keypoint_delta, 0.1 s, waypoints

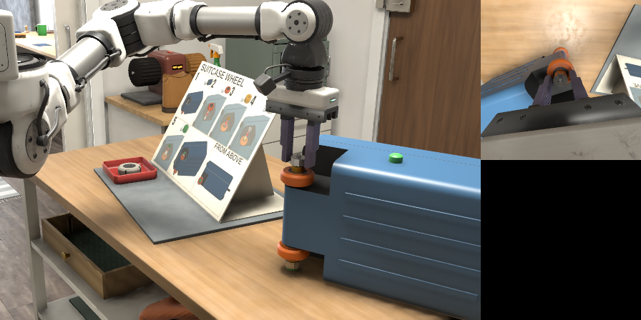R 105 306 923, 0 100 0, -80 0 61, 34. Camera 519, 1 32 95, 100 -2 0

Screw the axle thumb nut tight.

R500500500509501545490501456
